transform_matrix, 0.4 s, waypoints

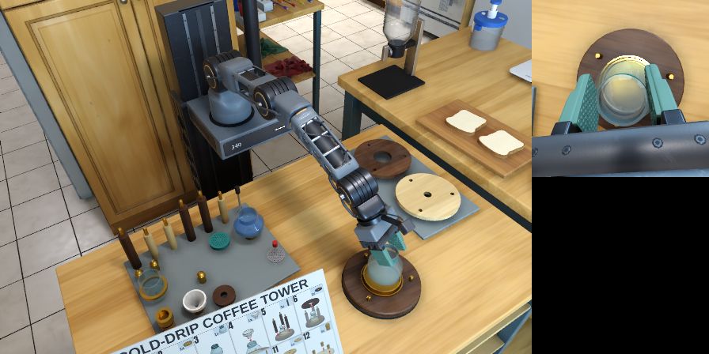R 805 51 1002, 54 18 -82, 32 -95 0, 48. Base. Camera 1201 -455 1837, -65 32 -69, 50 86 -7
matrix: 0.776 0.318 0.545 0.805 0.261 -0.948 0.182 0.051 0.574 0.001 -0.819 1.002; gripper: 0.048
base: 0.000 0.000 0.000

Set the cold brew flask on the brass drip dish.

matrix: 0.768 0.318 0.556 0.802 0.264 -0.948 0.179 0.051 0.584 0.009 -0.812 0.979; gripper: 0.039
